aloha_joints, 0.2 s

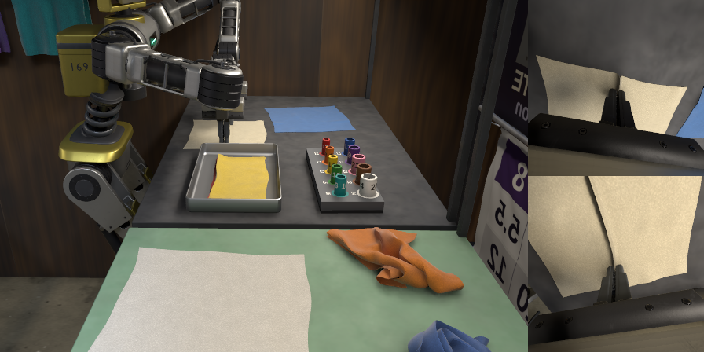R joints 84 36 -95 130 80 -87 9, 298 -96 13, 0 0 -100, 100 -8 0, 2. L joints 116 23 -127 126 -84 55 -2, 313 85 13, 0 0 -100, 100 -9 0, 2. Torso joints 368. Base. Camera 322 -1394 507, 6 91 -42, 100 -6 1
[2.026, 0.401, -2.223, 2.203, -1.469, 0.967, -0.027, 0.02, 1.458, 0.636, -1.657, 2.270, 1.403, -1.515, 0.157, 0.02, 0.368, 0.000, 0.000, 0.000]

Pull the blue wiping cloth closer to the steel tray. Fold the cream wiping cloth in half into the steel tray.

[2.018, 0.399, -2.226, 2.198, -1.467, 0.965, -0.031, 0.02, 1.453, 0.635, -1.662, 2.266, 1.397, -1.513, 0.155, 0.02, 0.368, 0.000, 0.000, 0.000]
